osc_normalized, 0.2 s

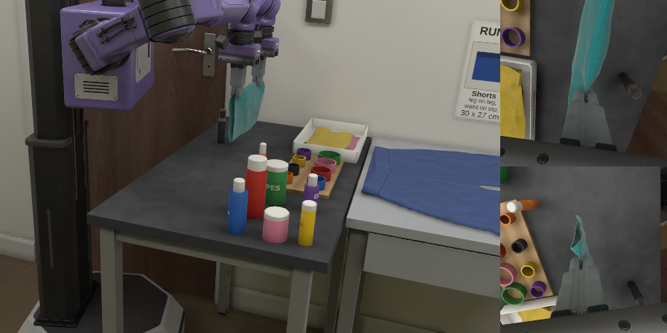R 394 -130 209, -1 -1 -100, -95 30 0, 2. L 445 35 208, 0 0 -100, -96 29 0, 2. Base. Camera 432 -1523 517, 1 94 -34, 100 2 7

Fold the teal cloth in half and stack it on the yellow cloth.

[0.000, 0.000, 0.000, 0.000, 0.000, 0.000, 0.97, 0.000, 0.000, 0.000, 0.000, 0.000, 0.000, 1.00, 0.000, 0.000, 0.061]
